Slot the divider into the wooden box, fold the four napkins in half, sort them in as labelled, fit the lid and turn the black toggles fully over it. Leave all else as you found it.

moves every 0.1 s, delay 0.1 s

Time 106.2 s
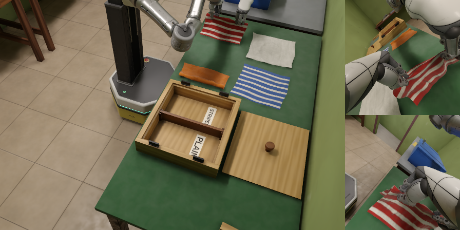C551 R565743633500600500536500593002t517539634i525552635m507562634r489554632e515709534 L600743618500600500537500593000t516462636i526447635m507447636r489448632e592685725

R500486504t501510497 L501486505t502483495
R499486504t501510497 L501486505t502483495
R499487504t501510497 L502487504t502483495
R500489504t501510497 L501488503t502483495
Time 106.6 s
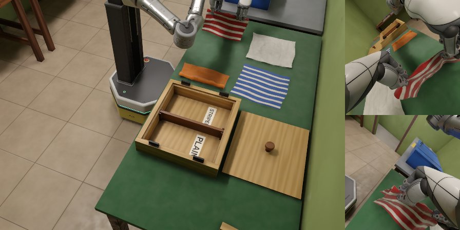C551 R565737635500600500537500593002t517539634i525552635m507562634r489554632e518706535 L601737621500600500537500593000t516462636i526447635m507447636r489448632e591682727

R500491503t501510497 L501491502t502483495
R499494502t501510497e502499501 L501494501t502483495e500495499
R499496501t501510497e501499500 L500496501t502483495
Rt501510497 Lt502483495
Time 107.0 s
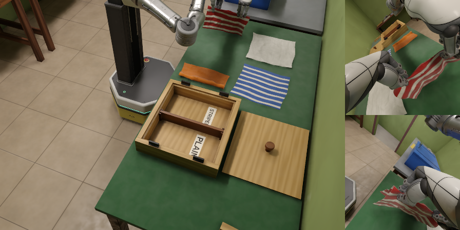C551 R566733636500600500537500593002t517539634i525552635m507562634r489554632e520703536 L602733622500600500537500593000t516462636i526447635m507447636r489448632e591679728

R498499500t501510497 L500499500t502483495
R498500500t501510497 Lt502483495
Rt501510497 Lt502483495
Rt501510497 Lt502483495
